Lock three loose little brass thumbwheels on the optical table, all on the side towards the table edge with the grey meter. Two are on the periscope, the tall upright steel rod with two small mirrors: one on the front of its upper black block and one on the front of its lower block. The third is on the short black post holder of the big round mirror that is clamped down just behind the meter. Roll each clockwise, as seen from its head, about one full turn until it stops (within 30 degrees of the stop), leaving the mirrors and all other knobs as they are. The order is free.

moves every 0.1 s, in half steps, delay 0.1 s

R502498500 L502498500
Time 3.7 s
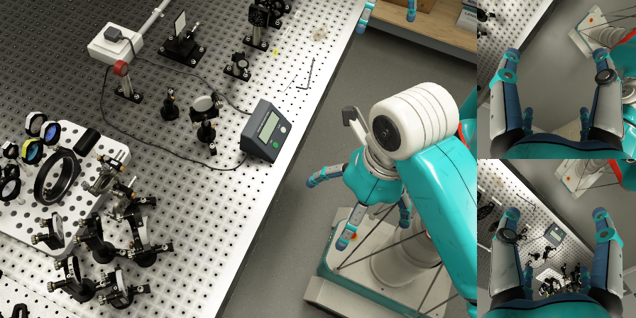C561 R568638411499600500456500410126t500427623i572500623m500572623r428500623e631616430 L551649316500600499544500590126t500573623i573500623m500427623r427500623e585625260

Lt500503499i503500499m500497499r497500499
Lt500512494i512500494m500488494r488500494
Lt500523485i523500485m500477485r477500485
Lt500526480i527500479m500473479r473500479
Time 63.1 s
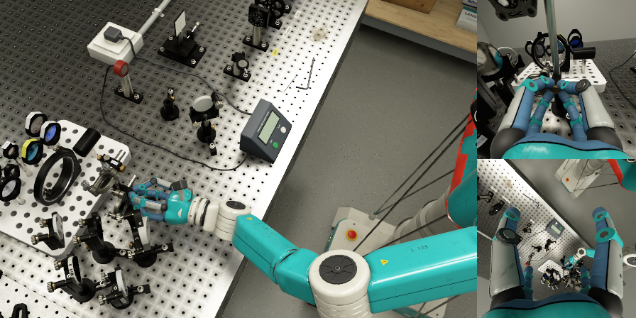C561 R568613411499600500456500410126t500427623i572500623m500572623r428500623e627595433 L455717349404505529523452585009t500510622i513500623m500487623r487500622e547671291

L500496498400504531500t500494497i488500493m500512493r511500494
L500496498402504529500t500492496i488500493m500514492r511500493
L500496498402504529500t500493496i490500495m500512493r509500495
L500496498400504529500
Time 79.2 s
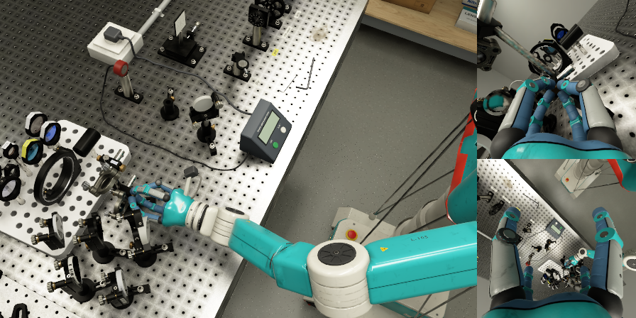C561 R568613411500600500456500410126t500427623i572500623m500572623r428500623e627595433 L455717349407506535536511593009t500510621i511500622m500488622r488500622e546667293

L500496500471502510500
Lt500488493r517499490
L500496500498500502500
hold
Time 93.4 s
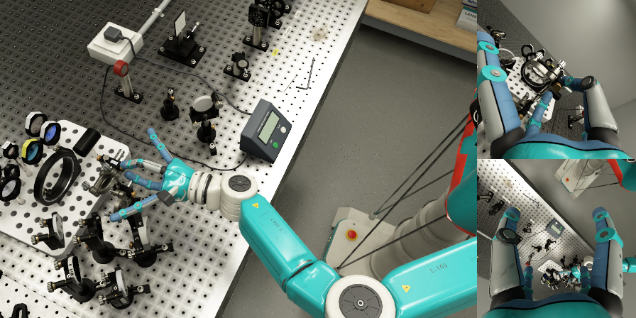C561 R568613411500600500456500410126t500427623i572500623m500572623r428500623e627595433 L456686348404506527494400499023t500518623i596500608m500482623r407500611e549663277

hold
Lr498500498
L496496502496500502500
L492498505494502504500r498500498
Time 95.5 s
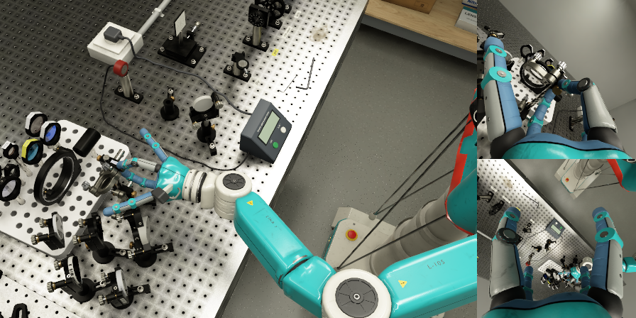C561 R568613411500600500456500410126t500427623i572500623m500572623r428500623e627595433 L454687349404505527495400503011t500512622i586500616m500488623r415500617e549663279

Li494500504r502500501
Li494500503m500508496r501500501
Li496500502r500500499
hold
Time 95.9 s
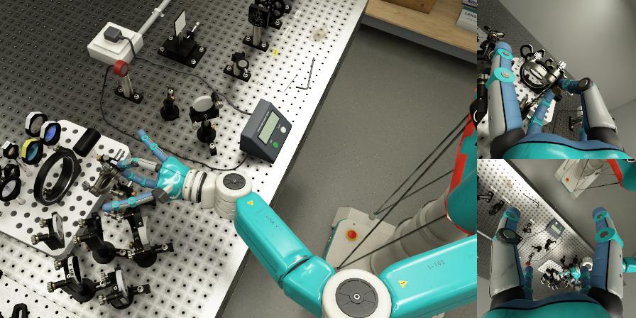C561 R568613411500600500456500410126t500427623i572500623m500572623r428500623e627595433 L454687349404505527495400503011t500512622i580500620m500488623r417500619e549663279

Li497500501
hold
L504494500
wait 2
L502494500473502508500e498482504
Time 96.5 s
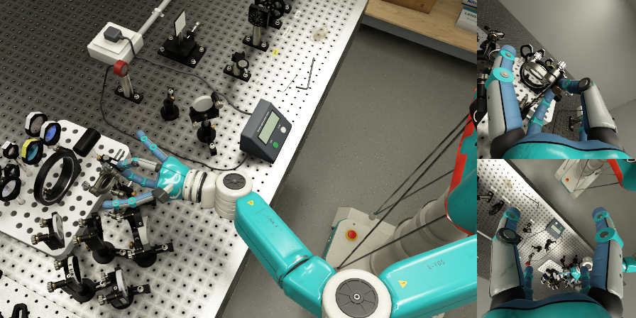C561 R568613411500600500456500410126t500427623i572500623m500572623r428500623e627595433 L454686349404506527495400503011t500512622i577500621m500488623r418500620e549663279

L502494500447502514500m500509496
L504494500439502518500
L502494498443502516500
L502494498463502510500m500510495
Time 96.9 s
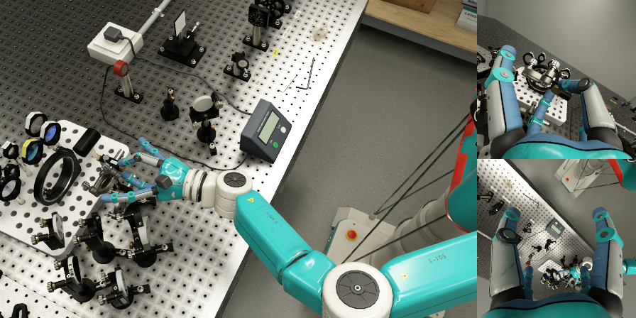C561 R568613411500600500456500410126t500427623i572500623m500572623r428500623e627595433 L454686349404505527507410542011t500512621i577500621m500487623r418500620e548658281

hold
Lt500497499i499500501m500511494
Lt500498500m500510495
Lm500507496r497500498
Lt500500499i500500499m500503499r499500499
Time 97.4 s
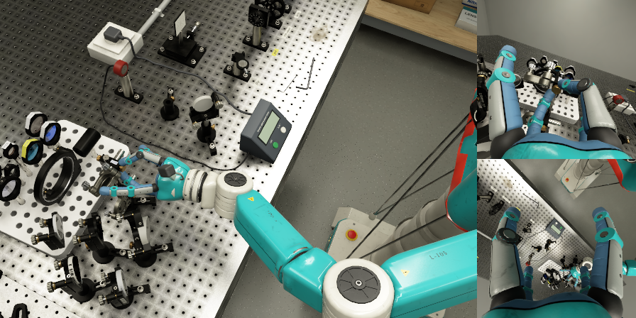C561 R568613411500600500456500410126t500427623i572500623m500572623r428500623e627595433 L454686349404506527508412547012t500512622i576500621m500487623r419500620e548657281

Lt500501500m500499500r499500500
Lt500502500i501500499m500499500
hold
hold
L500498498504500500500t500499500i503500499m500499499r498500499
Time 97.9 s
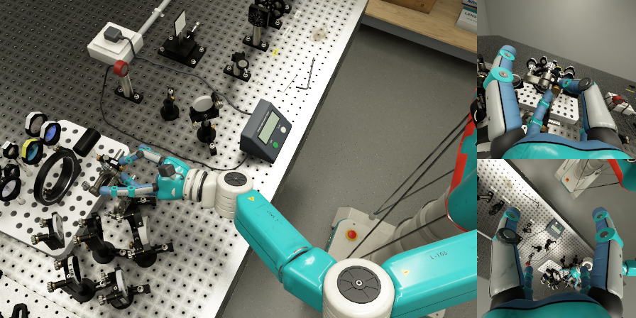C561 R568613411500600500456500410126t500427623i572500623m500572623r428500623e627595433 L454686349404505527508412547015t500514622i577500620m500485624r418500619e548657281

L500498500526498494500i502500499
L500498500549498487500
L502498500559498484500m500499500
L502498498557498484500
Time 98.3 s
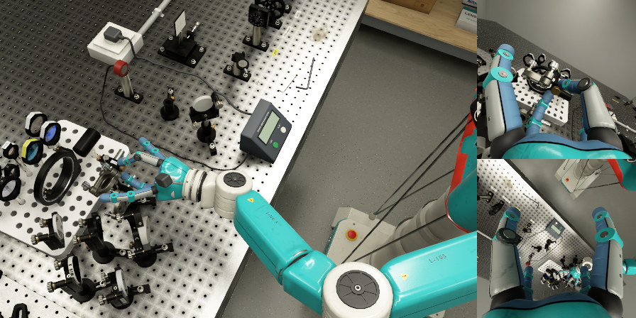C561 R568613411500600500456500410126t500427623i572500623m500572623r428500623e627595433 L454686349404505527499401513015t500513622i579500619m500484623r416500618e548661280

L502498500537498488500t500501500i503500499r498500498
Li507500497r494500496
L502498500502500500500t500502501i508500496
L502498498t500502501i510500493r491500493
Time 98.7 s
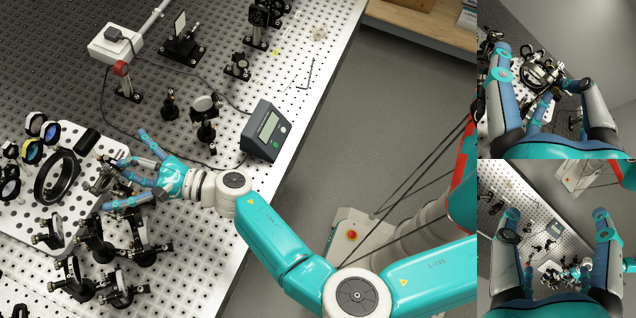C561 R568613411500600500456500410126t500427623i572500623m500572623r428500623e627595433 L454686349404506527495400502016t500514622i586500617m500484623r414500617e549663279

Lt500502501i509500493r495500496
hold
Li505500496r496500497
Lt500496500i503500497m500504500r493500494
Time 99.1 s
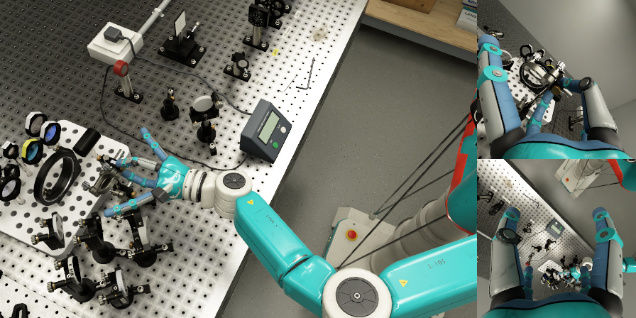C561 R568613411500600500456500410126t500427623i572500623m500572623r428500623e627595433 L454686349404505527495400502018t500515623i594500610m500484623r411500614e549663279

Li502500498r493500494
Lm500505500
Lt500497498i500500501m500506497r497500497
Lt500491495i497500502m500515492r501500500
Lt500487491i495500504m500521486r503500503
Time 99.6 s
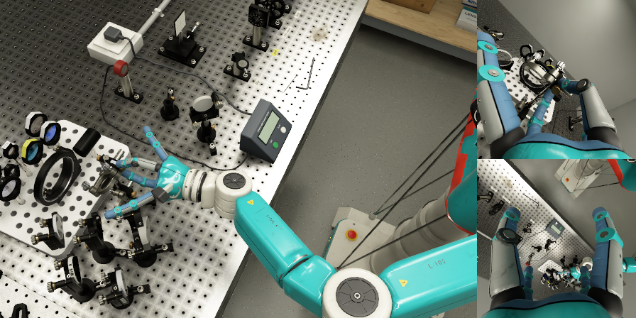C561 R568613411500600500456500410126t500427623i572500623m500572623r428500623e627595433 L454686349404505527495400503012t500512622i596500609m500487623r406500611e549663279

Lt500487492i495500504r505500504
Lt500487493i495500504m500521487r504500503
Li495500504m500519488r504500503
Li494500504r503500502
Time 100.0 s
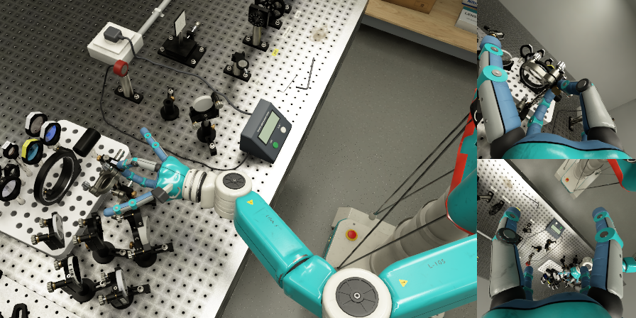C561 R568613411500600500456500410126t500427623i572500623m500572623r428500623e627595433 L454686349404506527495400503008t500510622i590500613m500489622r412500615e549663279

L502496500488500505500i494500504r503500502
L502496500463502512500i494500504
L502496500459502511500t500487492i494500503m500520488r502500501
Li494500503r502500501
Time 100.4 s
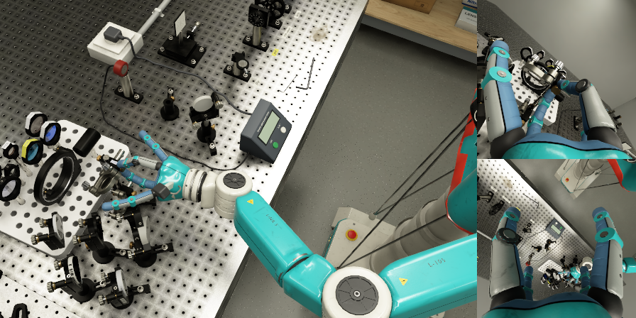C561 R568613411500600500456500410126t500427623i572500623m500572623r428500623e627595433 L454686349404505527500402519009t500511622i583500618m500488622r415500617e548661280

L502496498494500502500i494500503m500521487r503500501
Li495500502r503500502
Lr504500502
L500496500496500502500i498500501r504500502
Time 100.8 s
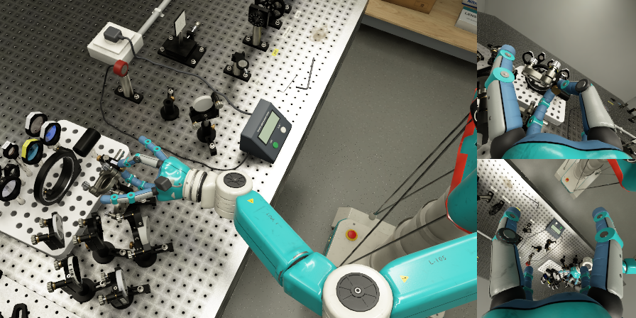C561 R568613411500600500456500410126t500427623i572500623m500572623r428500623e627595433 L454686349404506527501403524009t500510622i576500621m500488622r418500619e548660280

L502496500486500505500
L502496498484500505500
L500496498r502500501
hold
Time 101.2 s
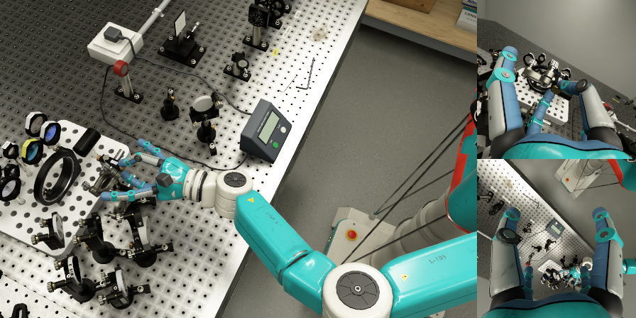C561 R568613411500600500456500410126t500427623i572500623m500572623r428500623e627595433 L454686349404506527504405532009t500510621i575500622m500487623r422500621e548660280

hold
Lt500490494i502500499m500519488r500500499
Lt500499498i509500495m500508495r491500495
Lt500509501i514500492m500495499r484500490
Lt500513502i516500490m500490501
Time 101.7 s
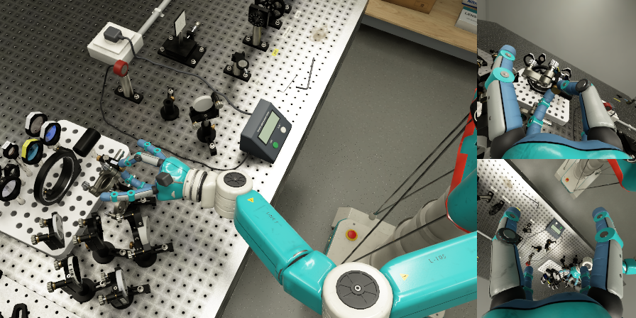C561 R568613411500600500456500410126t500427623i572500623m500572623r428500623e627595433 L454686349404505527504405532012t500512621i582500618m500487622r416500618e548660280

Lt500513502i514500490m500489501r489500492
Lt500507501m500492501r493500494
Lt500501500m500497500
hold
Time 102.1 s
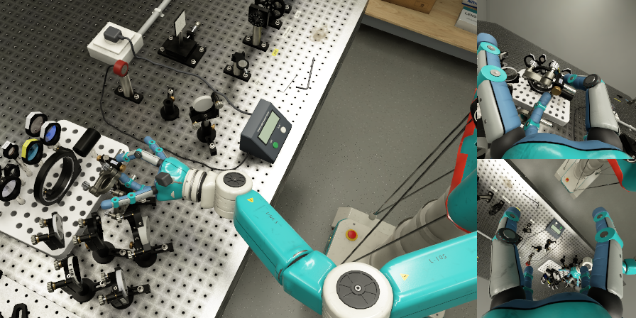C561 R568613411500600500456500410126t500427623i572500623m500572623r428500623e627595433 L454686349404505527504405532033t500524623i595500609m500477623r405500609e548659280

hold
hold
L508496499
L516496497
L531492492
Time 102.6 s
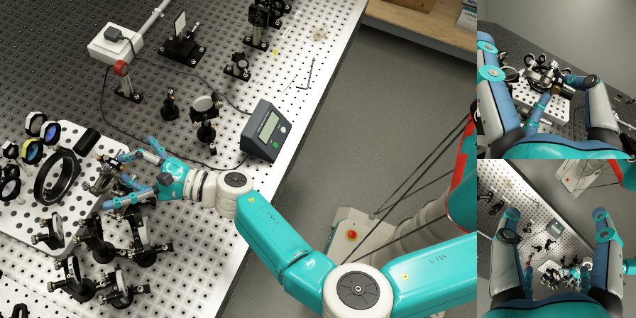C561 R568613411500600500456500410126t500427623i572500623m500572623r428500623e627595433 L455686349404505527504405532032t500523623i596500608m500477623r404500608e548659279

L551486485e510478469
L565480484
L569474487
L561470490
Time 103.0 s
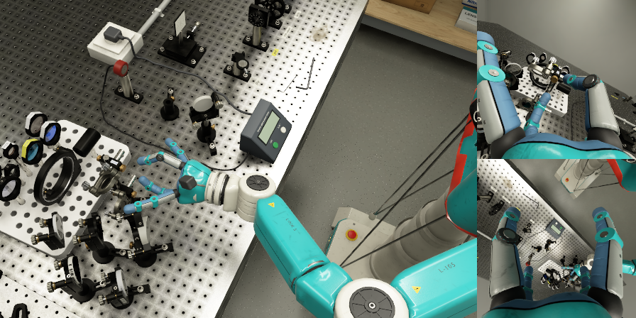C561 R568613411500600500456500410126t500427623i572500623m500572623r428500623e627596432 L467683346404506527504405532032t500523623i596500608m500477623r404500608e552654271

L553472492
L541476493
L530480496
L520486497
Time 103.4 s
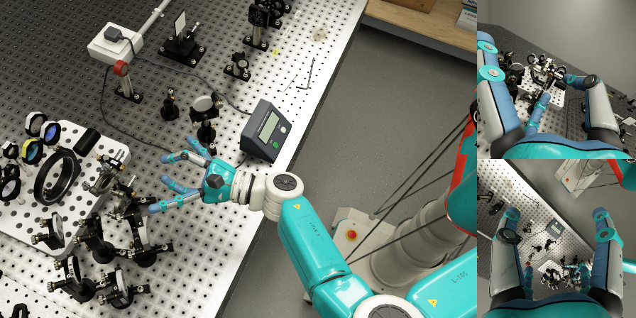C561 R568613411500600500456500410126t500427623i572500623m500572623r428500623e627596432 L477678344404506527504405532032t500523623i596500608m500477623r404500608e554651266

hold
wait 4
L502498500
hold
L500498500
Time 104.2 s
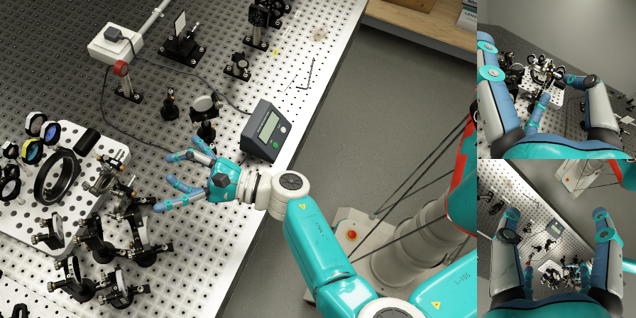C561 R568613411500600500456500410126t500427623i572500623m500572623r428500623e627596432 L477678344404506527504405532032t500523623i596500608m500477623r404500608e555650266

hold
hold
hold
hold
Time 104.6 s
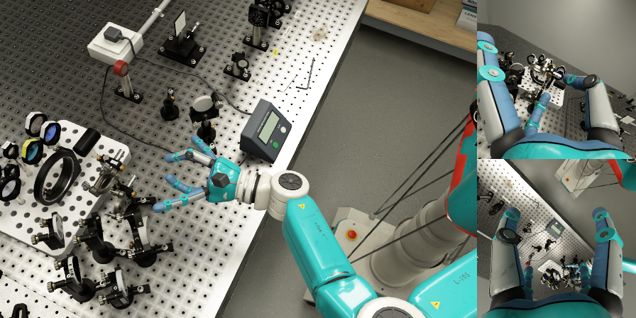C561 R568613411500600500456500410126t500427623i572500623m500572623r428500623e627596432 L477678344404506527504406533032t500523623i596500608m500477623r404500608e554650266

hold
hold
hold
hold
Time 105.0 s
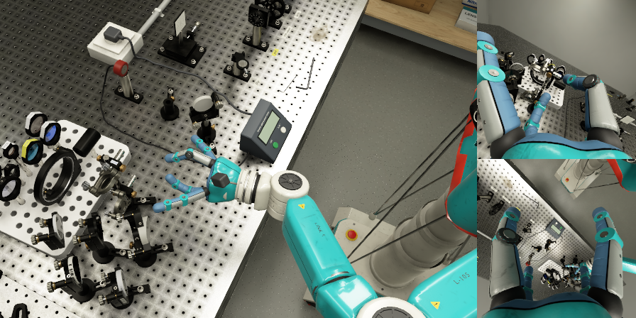C561 R568613411500600500456500410126t500427623i572500623m500572623r428500623e627596432 L477678344404506527504406533032t500523623i596500608m500477623r404500608e555650266

hold
hold
hold
hold
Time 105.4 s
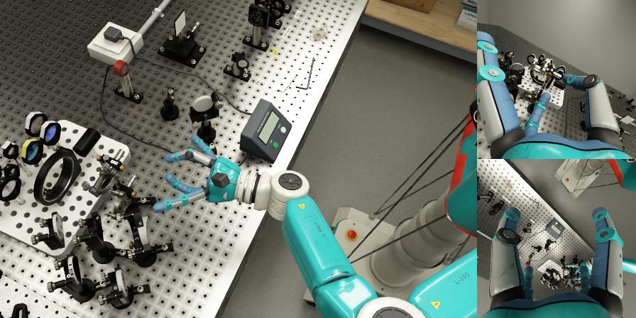C561 R568613411500600500456500410126t500427623i572500623m500572623r428500623e627596432 L477678344404506527504406533032t500523623i596500608m500477623r404500608e555650266

hold
hold
hold
hold
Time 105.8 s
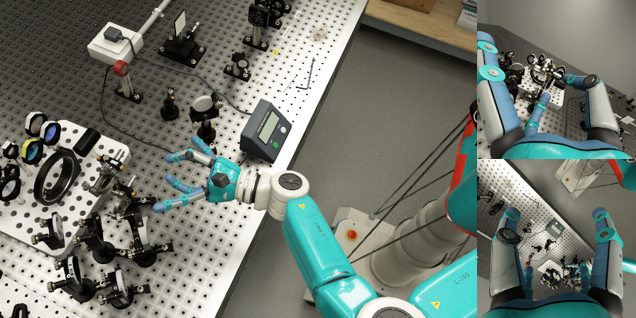C561 R568613411500600500456500410126t500427623i572500623m500572623r428500623e627596432 L477678344404506527504406533032t500523623i596500608m500477623r404500608e555650266

done
